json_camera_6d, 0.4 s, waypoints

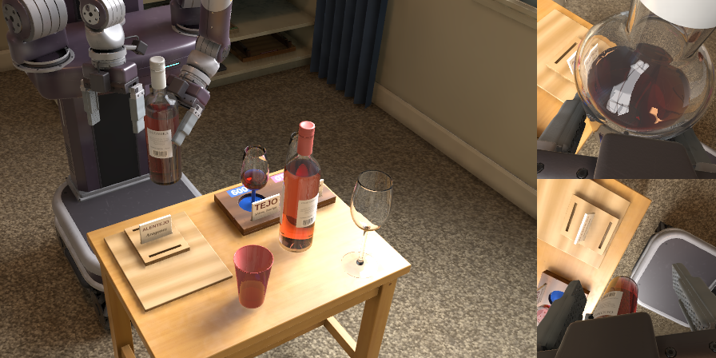R -308 -116 1255, -1 88 48, -94 -18 30, 94. L -230 -103 1362, -47 87 -13, -82 -39 42, 74. Base. Camera 1416, 5 -80 -60
{"right": {"position": [-0.308, -0.116, 1.255], "rotation": [-0.352, 0.448, -0.822, -0.936, -0.178, 0.303], "gripper": 0.094}, "left": {"position": [-0.230, -0.103, 1.362], "rotation": [-0.310, -0.307, -0.900, -0.824, -0.385, 0.415], "gripper": 0.074}, "base": [0.000, 0.000, 0.000]}

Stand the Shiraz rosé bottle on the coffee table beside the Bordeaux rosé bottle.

{"right": {"position": [-0.340, -0.070, 1.235], "rotation": [-0.107, 0.480, -0.871, -0.993, -0.008, 0.118], "gripper": 0.094}, "left": {"position": [-0.159, -0.086, 1.291], "rotation": [-0.078, -0.256, -0.964, -0.977, -0.171, 0.125], "gripper": 0.064}, "base": [0.000, 0.000, 0.000]}
